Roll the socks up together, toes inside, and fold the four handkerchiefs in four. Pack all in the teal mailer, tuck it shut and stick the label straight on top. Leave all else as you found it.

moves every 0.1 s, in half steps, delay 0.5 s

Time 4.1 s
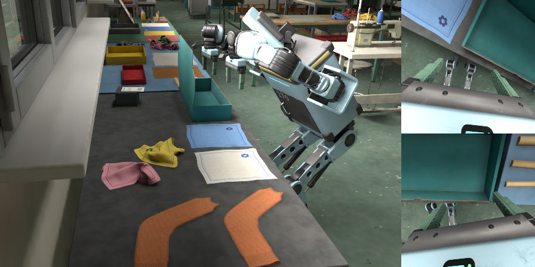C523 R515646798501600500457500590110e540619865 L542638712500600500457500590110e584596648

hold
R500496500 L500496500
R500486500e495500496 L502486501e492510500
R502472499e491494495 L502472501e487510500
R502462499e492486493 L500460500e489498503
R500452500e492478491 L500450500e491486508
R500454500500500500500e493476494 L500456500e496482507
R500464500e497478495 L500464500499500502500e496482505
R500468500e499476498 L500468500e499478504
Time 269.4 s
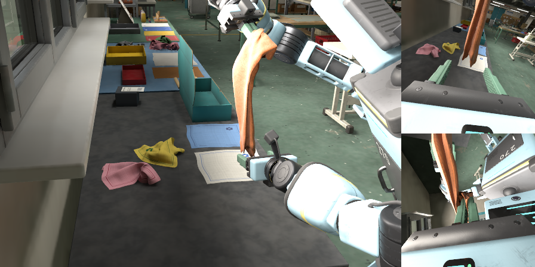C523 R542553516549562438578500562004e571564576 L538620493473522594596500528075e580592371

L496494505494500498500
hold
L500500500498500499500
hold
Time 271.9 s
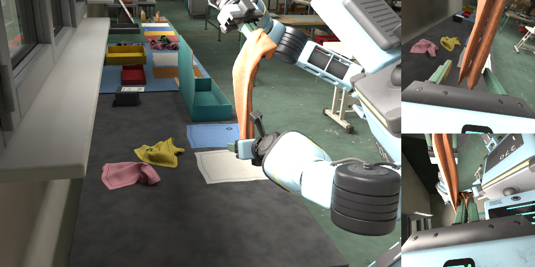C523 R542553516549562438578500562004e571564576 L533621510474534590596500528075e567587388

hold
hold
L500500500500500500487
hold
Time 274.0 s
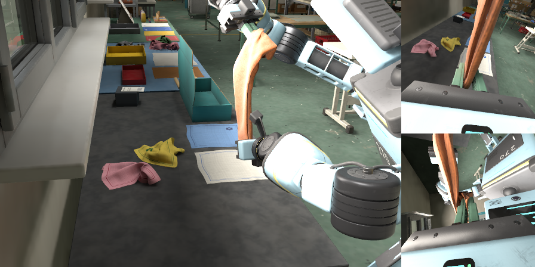C523 R542553516549562438578500562004e571564576 L533621510473534590596500528013e567588387

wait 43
L500500500500500500494
L500500500500500500494
hold
hold
hold
hold
hold
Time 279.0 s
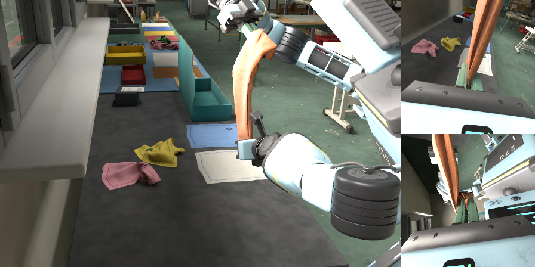C523 R542553516549562438578500562004e571564576 L533621510473534590596500528005e567588387

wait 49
R522510502496504499500 L498490499504500501500
R547520503493508496500e515536586 L496482501510500503500
R556528508489512495500e520546597 L495478503512500503500
R557534506489512495500e522552588 L495476503512500503500
R553542505489512495500 L494476500512502503500
R549548504488512492500e520568568 L494478500512502503500
R544552505488512492500e522572561 L495474503512500503500e500510500
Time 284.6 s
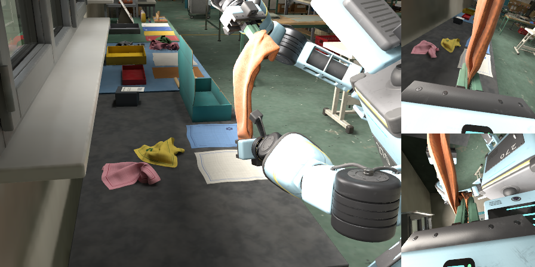C523 R547556516548560436580500560004e572568585 L533619510473530591596500528005e567590386

R539558503489512495500 L495478503512500503500e501520498
R532562503489512495500 L496476501512502503500e501524498
R529564502489512495500 L494474500512500503500e503522497
R523570500489512495500 L496478501512500503500e502522499
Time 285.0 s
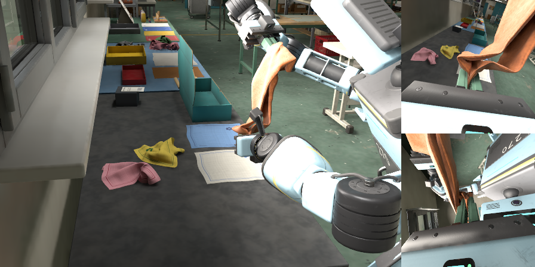C523 R557563517544553428585501553004e576576599 L532614510473523594596500528005e568592385

R518570501489512495500 L495476503512502503500e500520500
R512576501492514493500 L493480502512502501500e499524502
R506574500491514495500 L493474502512500503500e499520502
R502574499488512497500 L496476501508500502500
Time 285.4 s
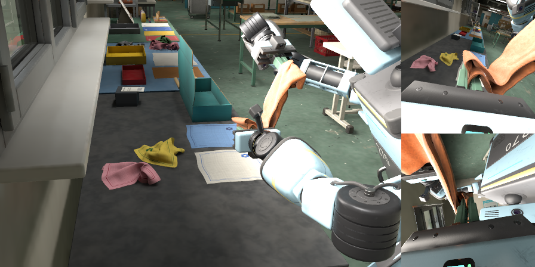C523 R566578517539544419590501544004e584593614 L530609510473514595596500527005e568597385

R499580498489512495500 L496482501504500501500
R492578498493510496500 L494476500
R490580497 L496480501
R487580496 L496480501
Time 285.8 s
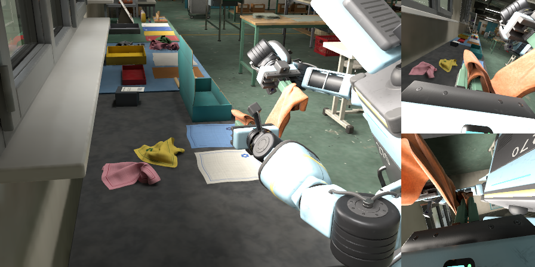C523 R569592517533537413594501535004e591601620 L529604511474506596596500526005e568600385

R481580494 L494480500
R474580495502500501500 L494478500
R472578496 L496478501
R466574494 L496478501
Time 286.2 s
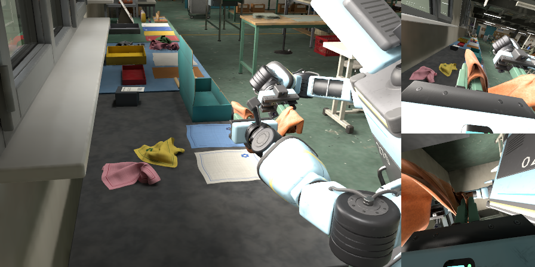C523 R568611516527530409596499528004e599613625 L528599511473503596596500527005e568598385

R463572491e484528477 L494480500
R457568492e481524474 L494480500
R450564492 L496478501
R445560490 L496480501
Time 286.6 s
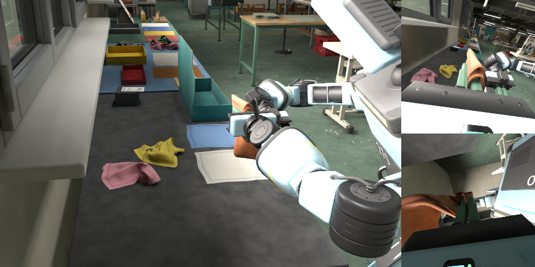C523 R562628515527531409596500529004e598621622 L527594511474503596596500526005e567593386

R443558488 L494480500
R459540490 L496486501
R482516497
L502498501
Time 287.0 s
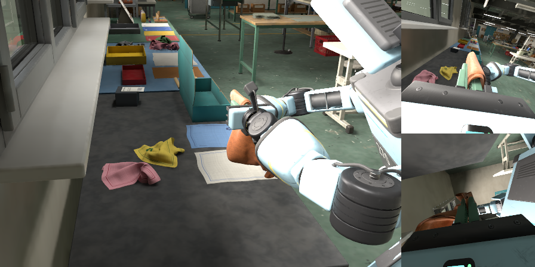C523 R554641514527531409596500529004e595626617 L526590511473503596596500527005e567589386

R500498500
hold
hold
R500500500
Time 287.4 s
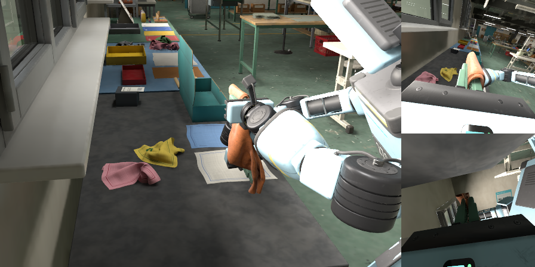C523 R544651512527530409596500529004e590631609 L525587511473503596596500527005e568584387

hold
R500500500500500500510
hold
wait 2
R500500500500500500513
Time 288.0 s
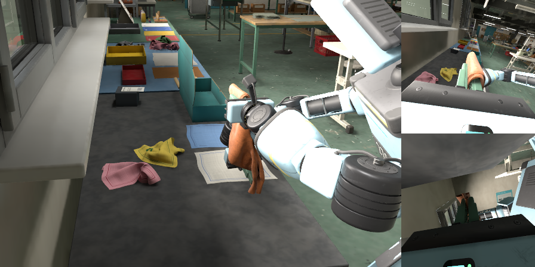C523 R544651512527531409596500528004e590631609 L525586511473503596596500527005e568584387

hold
hold
hold
R500500500500500500513
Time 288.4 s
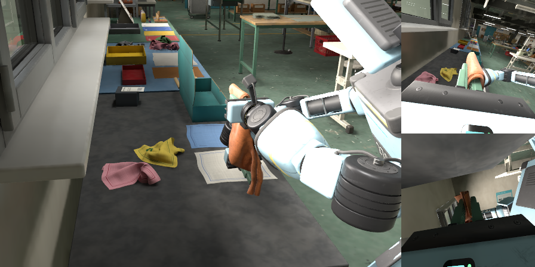C523 R544651512527531409596500528014e590631609 L525586511473503596596500527005e568584387

hold
hold
hold
R499496512
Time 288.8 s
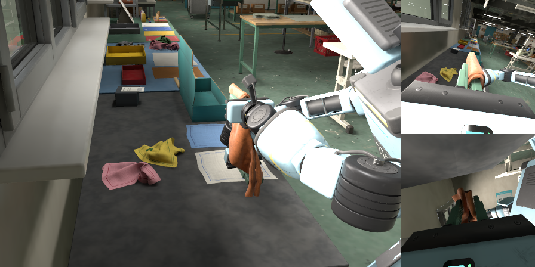C523 R544651512527531409596500528027e590631609 L525586511473503596596500527005e568584387

R497488530
R495484544
R496484549
R496482549
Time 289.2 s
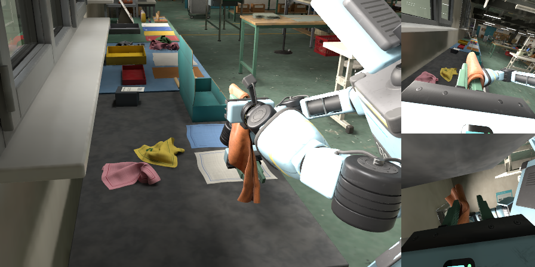C523 R544651512527531409596500528040e590631609 L525586511473503596596500527005e568584387

R496482549
R496482549e512480522
R496484549
R498478541505502506500
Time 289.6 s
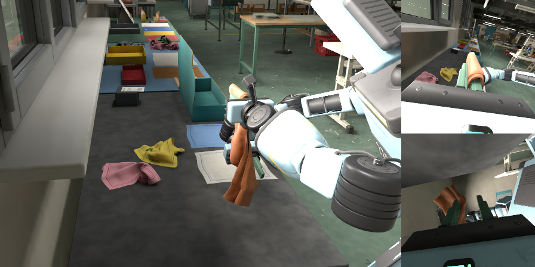C523 R544649519527531409596500528040e592630613 L525586511474503596596500527005e568584387

R503466524511506514500
R507456512515508521500
R507456510516508523500
R505454510518508524500
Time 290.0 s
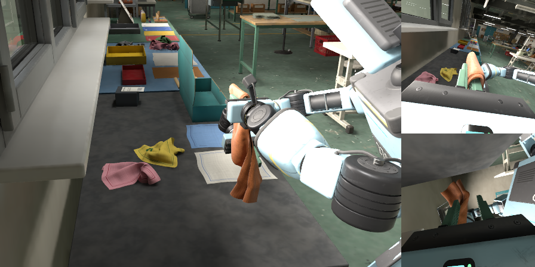C523 R543645528527531409596500528040e594627616 L525586511473503596596500527005e568584387

R505454510519510522500
R507454510517510522500
R507454512516508523500
R505454512518508524500
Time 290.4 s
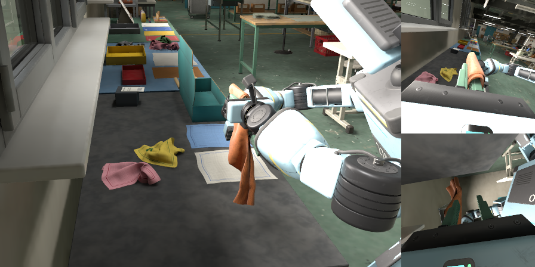C523 R544639534520539410597507525040e598621622 L525586511474503596596500526005e568584387

R505454512516508523500
R507454512517508522500
R507452512517510522500e517460513
R505452512516510523500
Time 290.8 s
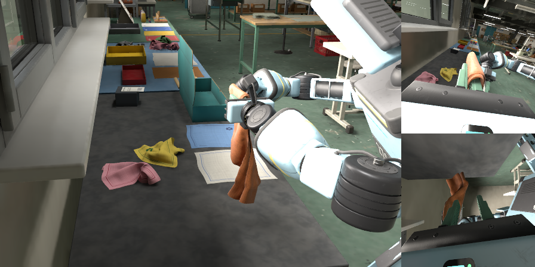C523 R545629536506553416596520520040e602613627 L525586511474503596596500526005e568584387

R505452512518508524500
R503448503518508524506
R499442489518510524500
R496436478520510525510
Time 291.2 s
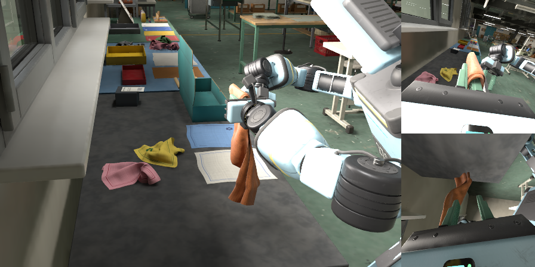C523 R547618539489565424592536517040e607603631 L525586511474503596596500526005e568584387

R495436476519510526500
R495436476519510526505
R495436476519510526500
R495434476519510526507
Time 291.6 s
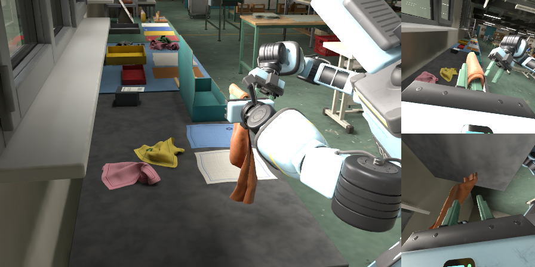C523 R547608541474570433586549517042e608598632 L525586511474503596596500526005e568584387

R495434476520510525500e468442466
R497434476520510525506e474434461
R497434476519510526500
R497448482515508521500 L500500500
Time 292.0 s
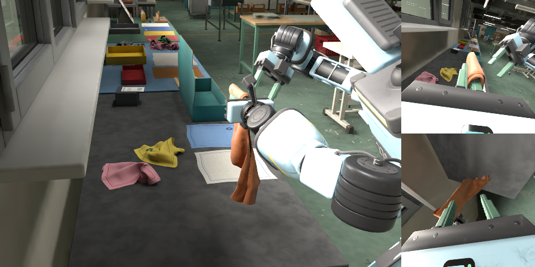C523 R546593536453572448575563519057e599587626 L525586511473503596596500527005e568584387

R498474493507506510500
hold
R500502500
hold
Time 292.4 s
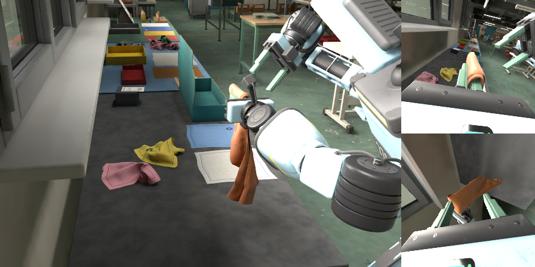C523 R545579531436567463563574524070e592574617 L525587511474503596596500526005e568584387

hold
hold
hold
hold
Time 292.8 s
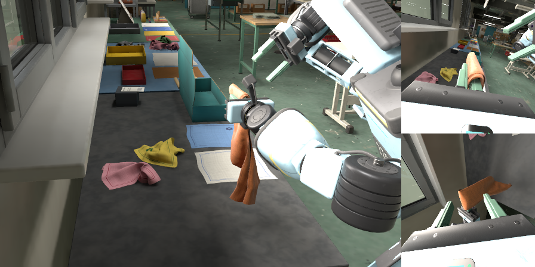C523 R545574529430564469559577526070e591571615 L525587511473503596596500527005e568584387

hold
hold
hold
hold
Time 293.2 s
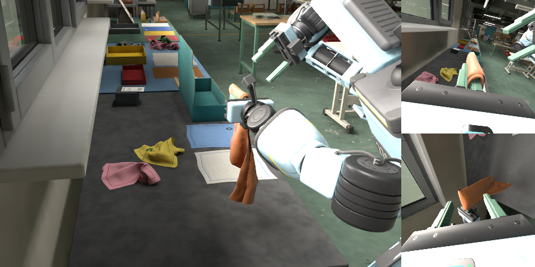C523 R545574529430564469559577526070e591571615 L525586511473503596596500527005e568584387

hold
hold
L500500500505500476500
L500500500512498451500
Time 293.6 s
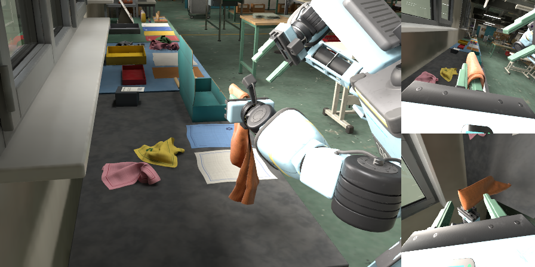C523 R545574529430564469559577526070e591571615 L525586511473503596596500527005e568584387

L500500500517498442500
L500500500517498442500
L500500500514498444500
L500500500514498444500
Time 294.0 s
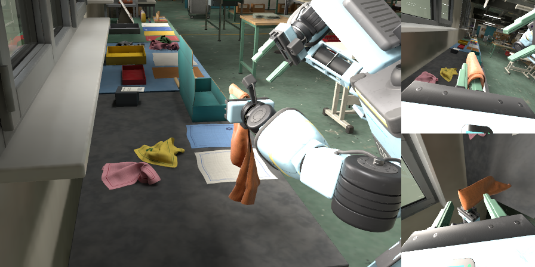C523 R545574529430564469559577526070e591571615 L525586511473503596596500527005e568584387

L500498500516498444500
L500500500516498444500
L500502500514498444500
L500500500514498444500
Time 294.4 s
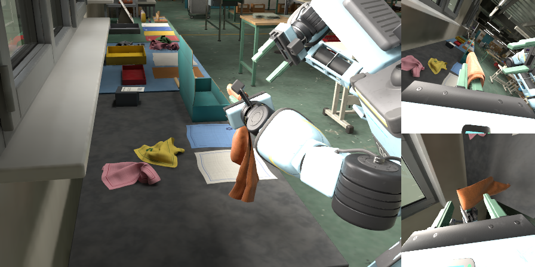C523 R545574529430564469559577526070e591571615 L525587511473503596588460525005e568583387

Re500502500 L502498501516498444500e503476503
L500500500516498444500
Re502500501 L500500500514498444500e503482503
L500502500514498444500
